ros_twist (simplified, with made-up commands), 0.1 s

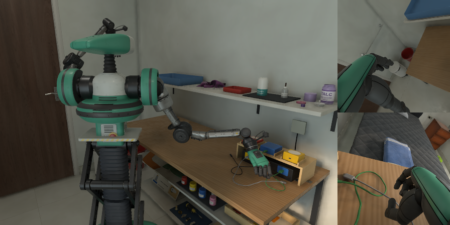R -136 -758 53, 4 -16 -99, -97 -25 0, 11, tips 17 28 106, 17 66 108, 6 43 74, -10 40 66, -22 39 60. L 484 77 625, 0 0 -100, -100 0 0, 96, tips 15 12 123, 21 -106 124, 4 -106 125, -13 -107 122, -28 -104 102. Base. Camera -1097 -319 636, 97 2 -26, 2 -100 -1

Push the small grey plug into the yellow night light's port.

right_twist: {linear: {x: 0.001, y: 0.009, z: -0.068}, angular: {x: -0.02, y: 0.00, z: -0.06}}
right_gripper: {position: 0.011}
right_thumb: {thumb_x: 0.000, thumb_y: 0.000, thumb_z: 0.000}
right_index: {index_x: 0.000, index_y: 0.000, index_z: 0.000}
right_middle: {middle_x: 0.000, middle_y: 0.000, middle_z: 0.000}
right_ring: {ring_x: 0.000, ring_y: 0.000, ring_z: 0.000}
right_little: {little_x: 0.000, little_y: 0.000, little_z: 0.000}
left_twist: {linear: {x: 0.000, y: 0.000, z: 0.000}, angular: {x: 0.00, y: 0.00, z: 0.00}}
left_gripper: {position: 0.096}
left_thumb: {thumb_x: 0.000, thumb_y: 0.000, thumb_z: 0.000}
left_index: {index_x: 0.000, index_y: 0.000, index_z: 0.000}
left_middle: {middle_x: 0.000, middle_y: 0.000, middle_z: 0.000}
left_ring: {ring_x: 0.000, ring_y: 0.000, ring_z: 0.000}
left_little: {little_x: 0.000, little_y: 0.000, little_z: 0.000}
cmd_vel: {linear: {x: 0.000, y: 0.000}, angular: {z: 0.00}}
